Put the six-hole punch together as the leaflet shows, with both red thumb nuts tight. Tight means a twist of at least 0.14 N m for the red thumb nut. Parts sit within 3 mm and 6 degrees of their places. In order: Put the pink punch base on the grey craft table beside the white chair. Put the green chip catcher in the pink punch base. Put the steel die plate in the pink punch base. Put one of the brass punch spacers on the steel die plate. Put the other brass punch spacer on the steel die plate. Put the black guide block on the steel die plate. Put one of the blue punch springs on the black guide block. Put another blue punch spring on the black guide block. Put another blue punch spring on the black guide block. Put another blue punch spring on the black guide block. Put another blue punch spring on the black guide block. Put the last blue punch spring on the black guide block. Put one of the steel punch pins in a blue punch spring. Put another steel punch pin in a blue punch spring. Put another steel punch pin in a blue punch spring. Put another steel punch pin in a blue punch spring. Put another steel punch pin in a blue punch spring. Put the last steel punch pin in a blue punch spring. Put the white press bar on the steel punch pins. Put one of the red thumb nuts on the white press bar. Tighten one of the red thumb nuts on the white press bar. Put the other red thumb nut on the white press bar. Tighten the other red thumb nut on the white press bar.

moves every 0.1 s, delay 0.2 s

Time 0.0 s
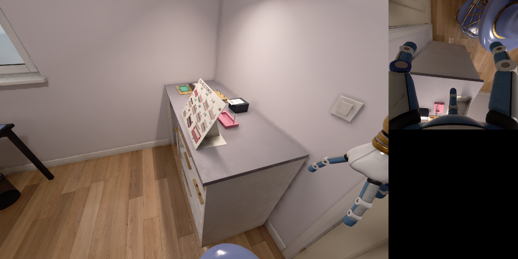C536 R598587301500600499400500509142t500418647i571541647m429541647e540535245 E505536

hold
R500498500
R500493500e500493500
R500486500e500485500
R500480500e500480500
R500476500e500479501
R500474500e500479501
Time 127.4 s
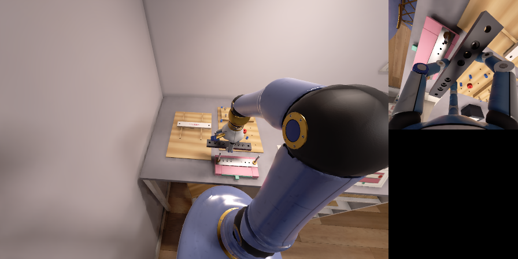C552 R544642336499600503508497600063t500483647i543529646m457526646e540530270 E505552

R517499485
R508505493
R502505498499500499500
hold
R500499500
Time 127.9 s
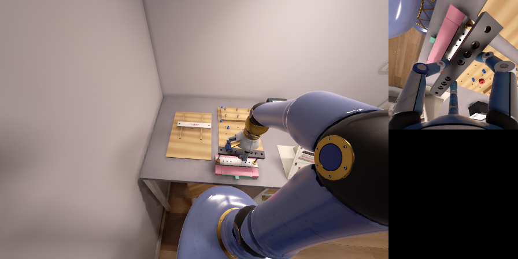C552 R552642328499600503508497600063t500483647i543529646m457527647e542529263 E505552

hold
hold
R500501501499499499500
R500502501497498499500
R500503501497498499500
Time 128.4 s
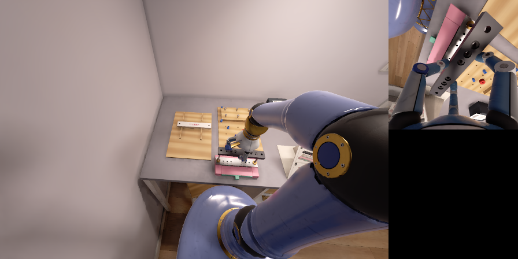C552 R552643329500600502507498600063t500483647i543529646m457527647e542530265 E505552

R501503500497499499500
R500503499
R500504499
R500505500
R500505500
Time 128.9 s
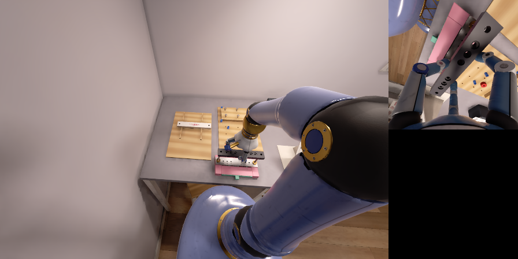C552 R552645329501600498506502600063t500483646i543529646m457527646e541530268 E505552

R500497500
hold
hold
hold
hold
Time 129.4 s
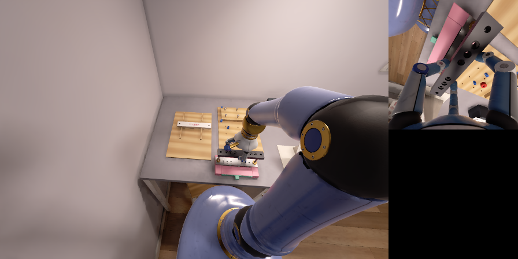C552 R552645329501600498505502600063t500484646i543529646m457527647e541530269 E505552

hold
R501494499
R501490499
R501492499
R500497500
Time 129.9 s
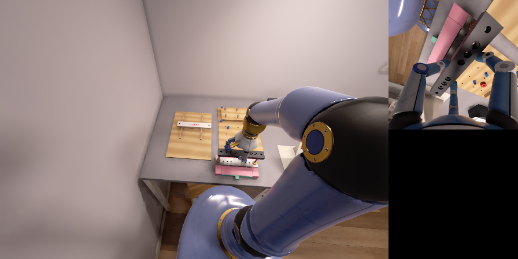C552 R552643328501600498506502600063t500484646i543529646m457527647e542530267 E505552

hold
hold
hold
R500501500
R499503501501499500500
R499504501
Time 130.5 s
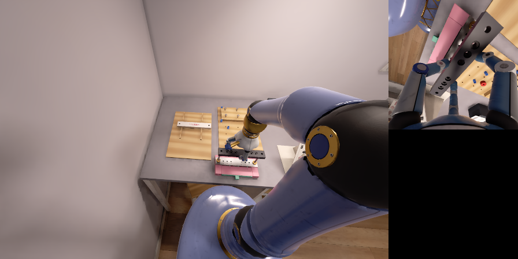C552 R552643328501600498506502600063t500484646i543529646m457527647e542530267 E505552

R499504500
R500504499
R500504500
R500504500
R500504500
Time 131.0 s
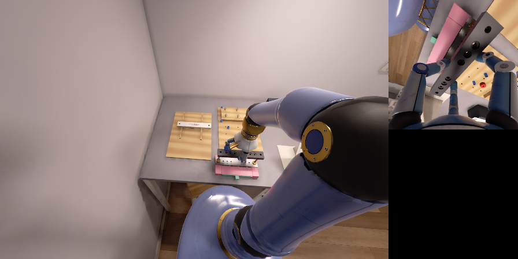C552 R552646329501600499505501600063t500484646i543529646m457527647e541530269 E505552

R500504500
R501504500
R501504500
R500504500
hold
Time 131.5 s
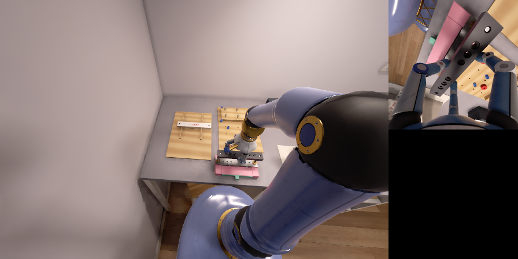C552 R552648329501600499505501600063t500484646i543529646m457527647e541530271 E505552

R500499500
hold
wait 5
R501500500500501500500
R500501500
R499500501
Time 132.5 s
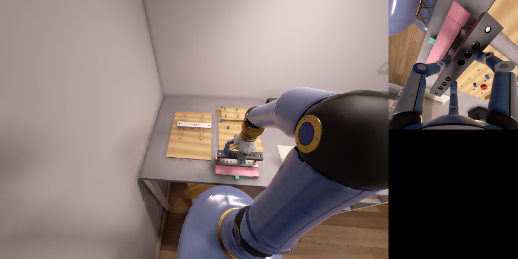C552 R552648329501600499505501600063t500484646i543529646m457527647e541530271 E505552

R499500500
R498500499
R499499498
R501499498
hold
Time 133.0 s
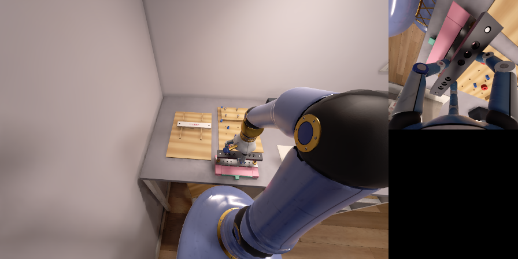C552 R551649329501600499506501600063t500484646i543529646m456527647e541530271 E505552

R501499500
hold
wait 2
R500500500
R500501500
R500502500
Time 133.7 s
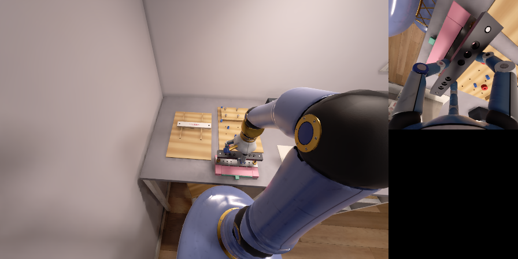C552 R552649329501600499505501600063t500484646i543529646m457527647e541530271 E505552

R500502500
R500502500
hold
hold
hold
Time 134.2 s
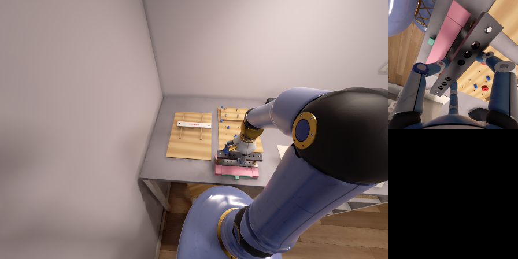C552 R552650329501600499506501600063t500484646i543529646m457527647e541531272 E505552

R500507499
R500516499
R500520500
R500519500
R500514500500500500500
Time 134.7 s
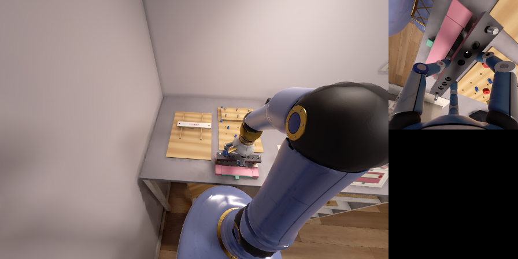C552 R552656329501600499505501600063t500484646i543529646m457527647e540532278 E505552

R500510499
R500505499
hold
hold
R500500500t500501500i499496500m502495500
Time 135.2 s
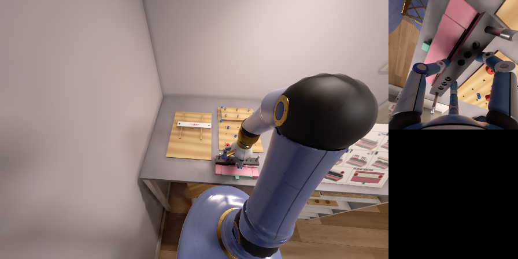C552 R552661329501600499505501600063t500484646i543529646m457527647e540533282 E505552

Rt500499500i500499500m500500501
Ri501501500m499500500
Rt500500499i502501500m498501500
Rt500499500i503501500m497501500
Rt500498500i503501500m497501500
Rt500486500i509502500m491503500
Rt500476500i513504500m488505500
Rt500473500i512503500m489504500
Rt500480500i506501500m495502500
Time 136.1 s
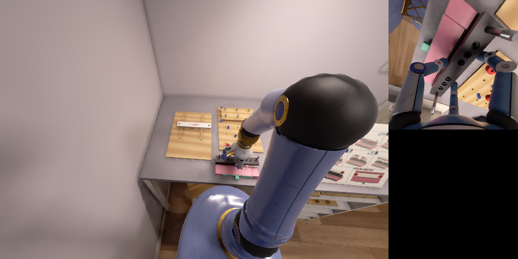C552 R552661329501600499505501600081t500472647i550532647m450531647e540533283 E505552

Ri501499500m500499500
Ri498498500m502498500
Ri497498500m503498500
Ri496498500m504498500
Ri496498500m504498500
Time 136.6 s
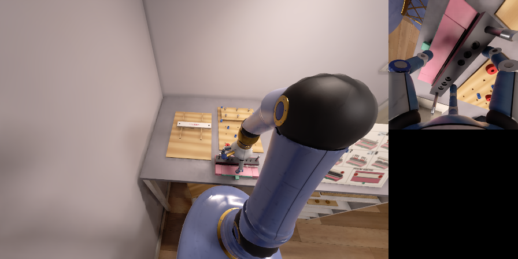C552 R552661329501600499505501600105t500448647i556533647m444532647e540533283 E505552

Ri496497500m504498500
Ri496497500m504498500
Rm504497499
Ri497498500m504497499
Rm504498500
Rm503498500
Ri498498501
hold
Ri498497500m502497500
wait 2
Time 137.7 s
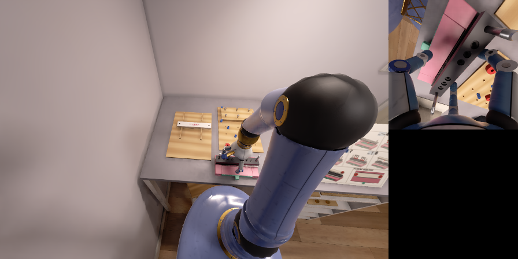C552 R552661329501600499505501600093t500447647i550529646m454527647e540533283 E505552

Rm503497500
hold
Rm503497501
hold
hold
Rm502497500
hold
hold
Ri500497501
hold
hold
Rm501496499
hold
Ri500497500
Rm500496500
Ri500498499
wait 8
Rm500497500
hold
R500495499
R500486501
R500481508500502501500
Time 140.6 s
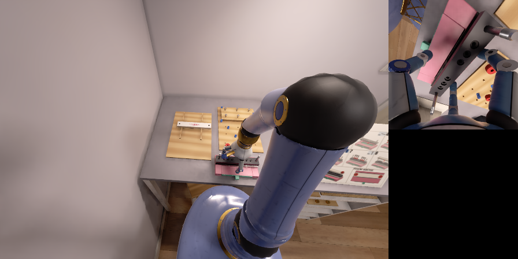C552 R552661329501600499505501600093t500447647i550529646m454527647e540533282 E505552

R499484519501504501500i500499501
R499490536502507501500i498501500m502501500
R498497549503510502500i497500500
R498501557504512503500i496499500m501502500
R498502560505513503500i496498500
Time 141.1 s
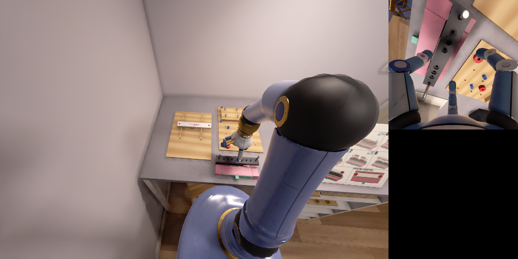C552 R551654343499600501516499599091t500447647i549528646m455525646e539534286 E505552

R498502561505513502500
R498502560505513502500
R497502560505513503500
R498502560506512503500
R498502560506512502500
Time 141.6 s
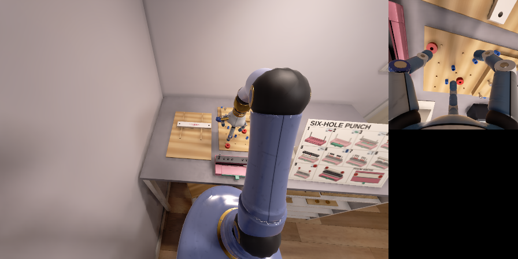C552 R550655375495600508539494592088t500447647i545526646m455526646e538545306 E505552

R498502559505512502500
R498502560505513503500
R498503560506513503500
R498502559506512502500
R497502555505511502500
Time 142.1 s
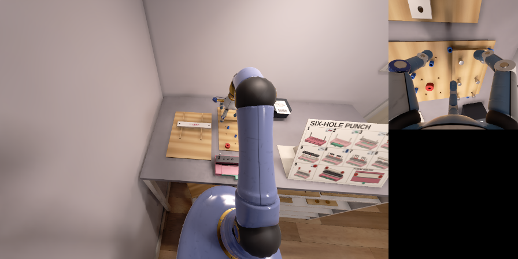C552 R549656408494598517559490580088t500447647i545526646m455526646e537562324 E505552

R498503548505510502500
R499503539505509502500
R499505527504507502500
R500509515503505501500
R500509506502503501500
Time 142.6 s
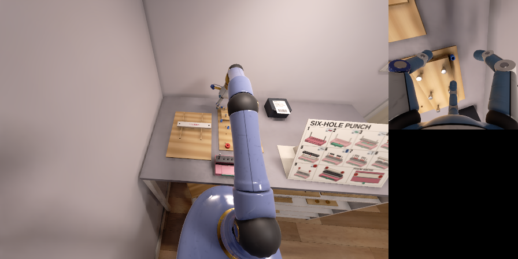C552 R549658431495597523573488567088t500447647i545526646m455526646e539584337 E505552

hold
hold
hold
Rt500505500i495497500m505497500
Rt500511500i490494500m510494500
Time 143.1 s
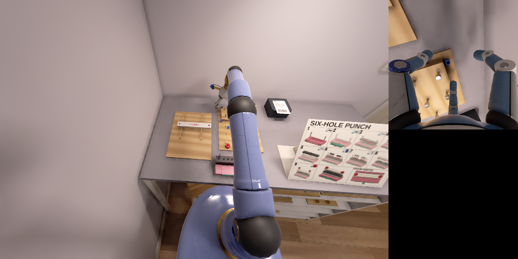C552 R549660432494597525575487565088t500447647i545526646m455526646e540586337 E505552

Rt500512500i489494500m510494500
Rt500512500i490494500m510494500
Rt500512500i490494500m510494500
Rt500513500i490494500m510494500
Rt500513500i490494500m510494500
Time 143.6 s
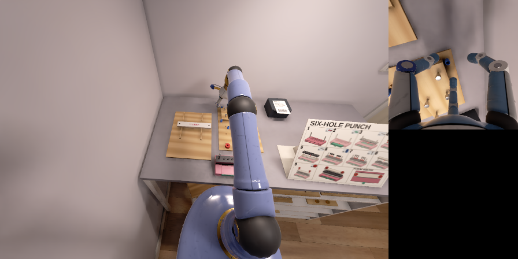C552 R549660432494597525575487565056t500464647i531518647m469518647e540586337 E505552

Rt500513500i489494500m510494500
Rt500506500i489494500m511494500
Rt500506500i495497500m505497500
Ri496498500m505497500
Rt500505498i496498498m504498498
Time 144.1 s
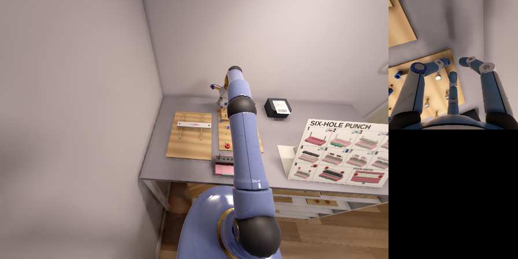C552 R549660432494597525575487565023t500480647i517510647m483510647e540586337 E505552

Rt500501500i498499500m502499500
hold
hold
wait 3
R500503500499499499500
R500510500497499498500
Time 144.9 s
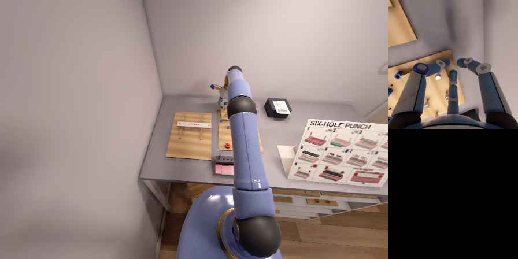C552 R549660432495597525574487565018t500483647i515508647m485509647e540586337 E505552

R500514500496499498500
R500513500
R500511500
R500510500
R500508500
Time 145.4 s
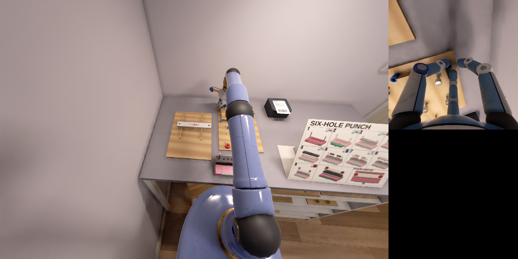C552 R549666432496598521573488567018t500483647i515508647m485509647e540592339 E505552

R500504500
hold
hold
Rt500504500i497498500m503498500
Rt500506500i495497500m505497500
hold
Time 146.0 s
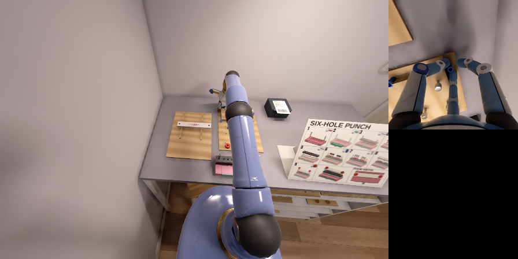C552 R549668432496598521573488567016t500484647i514508647m486508647e540593340 E505552

Rt500503498i497498498m504497497
Rt500504496i495497496m506495495
Rt500503497i497498497m504495496
Rt500504497
Rt500504499i500501500m502496499
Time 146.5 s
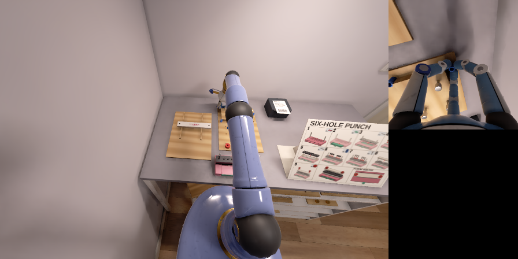C552 R549668432496598521573488567007t500487646i508504644m490508646e540593340 E505552

Rt500503499i501501500m501497499
Rm501496499
Rt500502499
R500499500
R496497501
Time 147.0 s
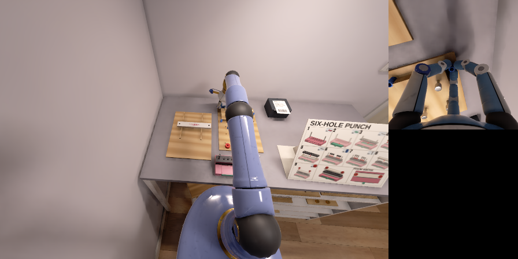C552 R549668432496598521573488567009t500487646i509505644m489508646e540593340 E505552

R492495501
R484495501
R479497501
R477499496
R478499490
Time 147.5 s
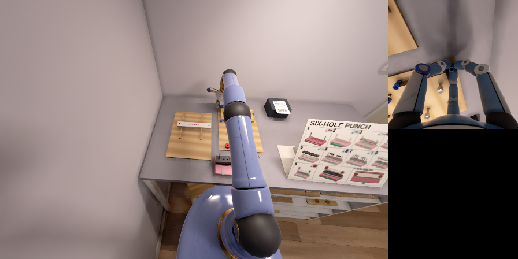C552 R542666433496598521573488567009t500486646i509505644m489507646e537593340 E505552

R481498482
R482499477
R482500474e479470484
R482500474e481474485
R483499475t500503498i499500500
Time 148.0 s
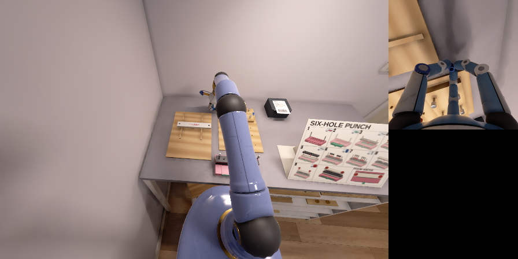C552 R531666423496598522573488567009t500486646i509505644m488507646e527578333 E505552

R484499476t500504498i498499500m503495498
R486500480
R490501485
R495504492t500503499i501500500m502496498
R498506497m501496499
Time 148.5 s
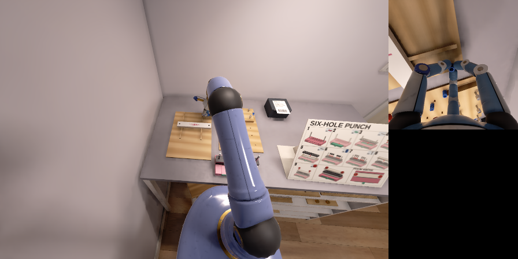C552 R524667412496598522573488567008t500487646i508505644m488507646e521568326 E505552

hold
R500501500
hold
hold
Rt500502499m502497499
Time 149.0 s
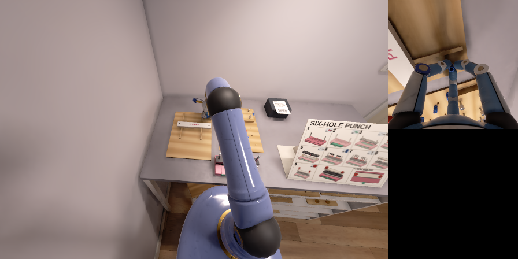C552 R523668411496598521573488567009t500487646i509505644m488507646e521569326 E505552

Rt500501500m501499500
Rt500499500m499500500
Rt500499500i501501500m499500500
Rt500498499i502501500m498501499
Rt500498500i502501500
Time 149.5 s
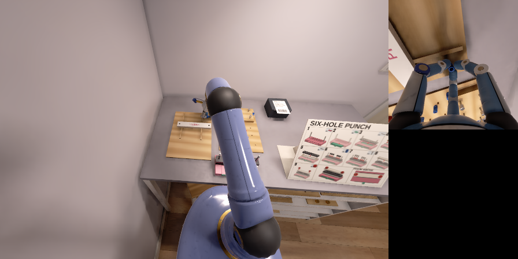C552 R523668411496598521573488567011t500485646i509505644m487507647e521569326 E505552

Rt500499500
Ri503501501
R500498500t500499500i503502501
R500489500i503502502m500500501
R502480500500499500500
R512479501499496501500i502501501
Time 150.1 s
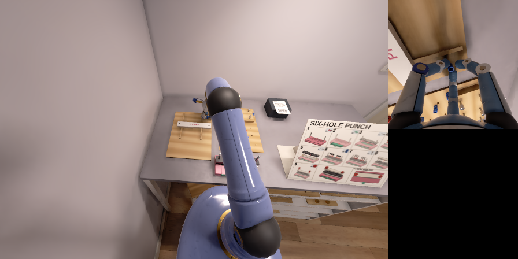C552 R523667411496598521573488567016t500483646i513507645m485508646e521568326 E505552

R525482504498492504500
R539486506497489506500
R546488507496488508500
R542490506496489507500
R536492505497491506500
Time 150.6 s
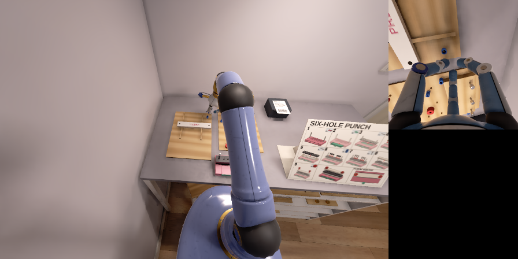C552 R535658413488598517565495576018t500483646i515508647m485508647e535567328 E505552

R525495504499493505500
R517496503499495504500
R508498501
hold
hold
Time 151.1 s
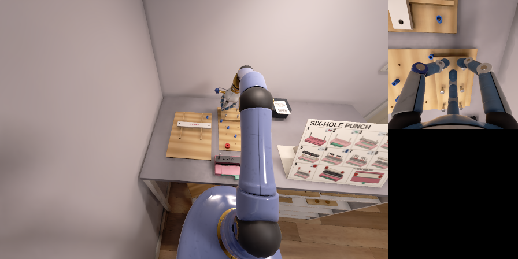C552 R549654415477597511554504584018t500483646i515508647m485508647e546573331 E505552

hold
B500499500
B500492500
B500479500
B500466500
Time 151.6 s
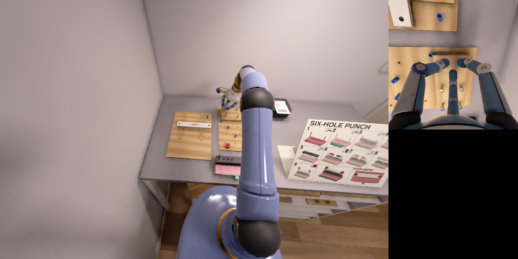C552 R550654415477597511554503584018t500483646i515508647m485508647e547573331 E505552

B499459500
B499457500
B500463499
B500473500
B500487500
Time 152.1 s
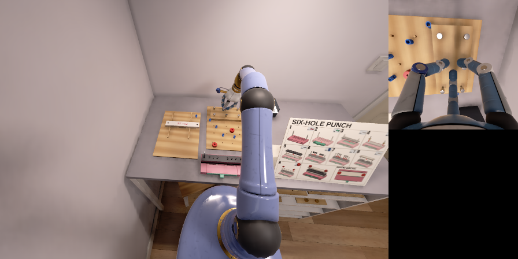C551 R549655415477597511554504584018t500483646i515508647m485508647e546573332 E505552

hold
hold
hold
hold
hold
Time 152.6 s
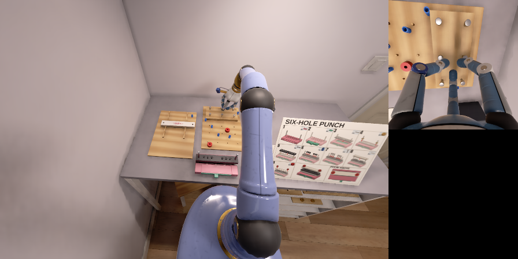C552 R549655415477597511554504584018t500483646i515508647m485508647e546573331 E505552

hold
hold
R513501501
R527503503
R541505506
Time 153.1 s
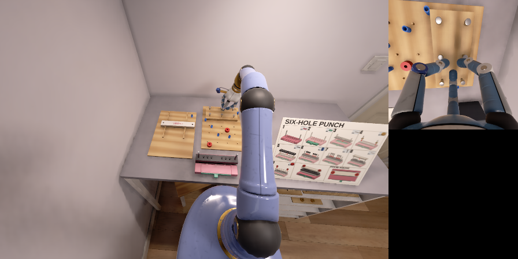C552 R551655415477597511554503584018t500483646i515508647m485508647e548574332 E505552

R548506506
R545506506
R537507504
R523510503
R510511501
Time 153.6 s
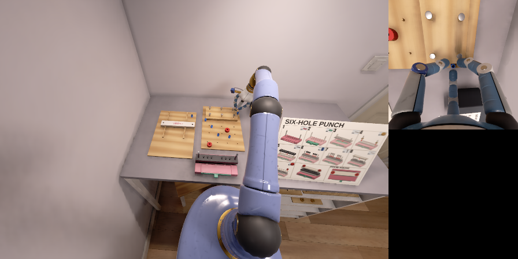C552 R573658418477597510554504584018t500483646i515508647m485508647e560587335 E505552

R503507501
hold
hold
hold
R500506500499500499500
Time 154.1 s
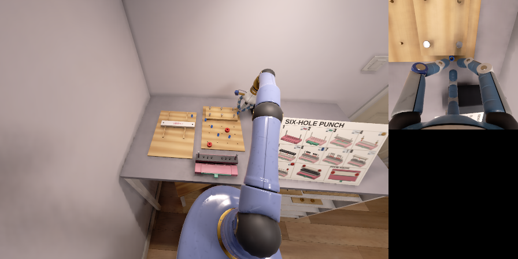C552 R576661418477597511554504584018t500483646i515508647m485508647e562591336 E505552

R500513499498500498500
R500514500
R500512500
R500510500
R500509500
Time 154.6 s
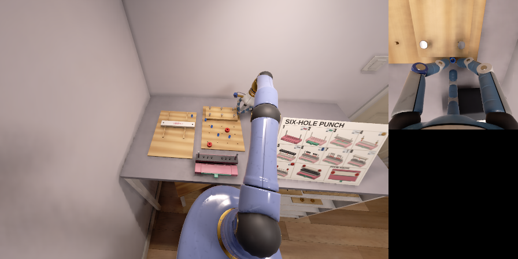C552 R576667418478597509554504584018t500483646i515508647m485508647e562594337 E505552

R500506500
hold
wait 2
Rt500504500i496498500m505497499
hold
Rt500504500i496498500m504498500
